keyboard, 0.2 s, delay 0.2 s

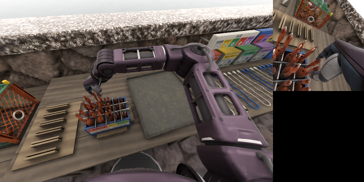R -190 335 261, -2 100 -2, -96 -2 27, 18, tips 13 18 104, 13 59 106, 5 38 54, -8 35 48, -18 35 43. Base. Head -1 50. Camera 521, 0 77 64, 100 0 0

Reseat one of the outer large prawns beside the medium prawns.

> f1 x15 ring 0 1 0
